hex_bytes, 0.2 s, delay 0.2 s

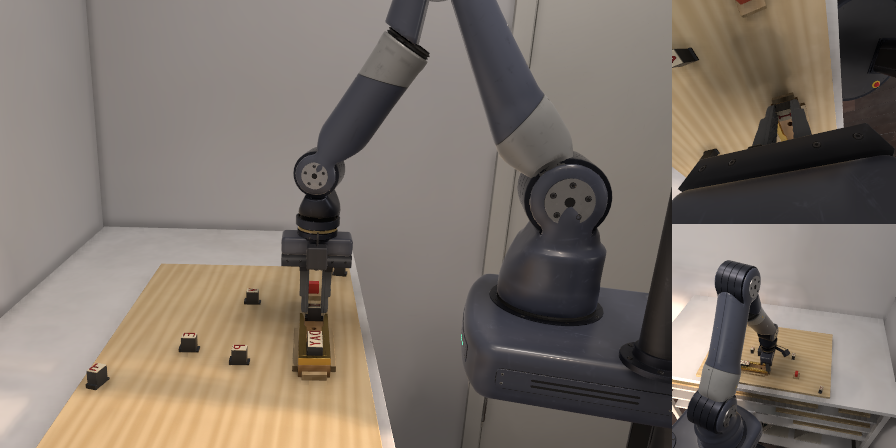R -19 405 880, -1 100 0, 100 1 4, 21. Base. Camera 1269, 1 29 96, 100 -4 0

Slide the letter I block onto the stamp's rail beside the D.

7308067FF800800800FFF800800800
